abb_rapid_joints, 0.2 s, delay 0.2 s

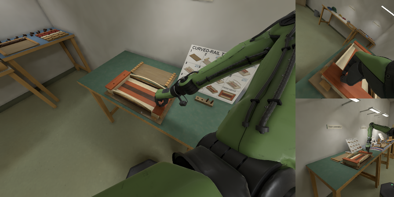R joints -40 124 130 -7 91, 407 -231 87, 3 2 -100, 70 71 4, 0, tips 15 36 124, 16 56 126, 7 44 65, -10 38 59. Torso joints 691. Base. Head -23 52. Camera 120 -30 580, 57 -24 -78, -39 -92 0
MoveAbsJ [-40.4,124.2,129.7,-7.2,90.5], vmax, fine, tool0;
g_MoveTo 0.0;
Set_thumb [14.8,36.3,124.2];
Set_index [16.0,55.7,125.7];
Set_middle [6.6,43.7,65.3];
Set_ring [-9.8,37.6,58.8];
Set_torso [691.0];
Set_base [0.0,0.0,0.0];
Set_head [-22.9,51.5];

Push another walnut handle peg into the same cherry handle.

MoveAbsJ [-40.5,124.1,129.7,-7.2,90.5], vmax, fine, tool0;
g_MoveTo 1.6;
Set_thumb [14.8,33.5,124.3];
Set_index [15.9,58.0,125.9];
Set_middle [6.5,43.6,65.1];
Set_ring [-9.9,38.1,58.9];
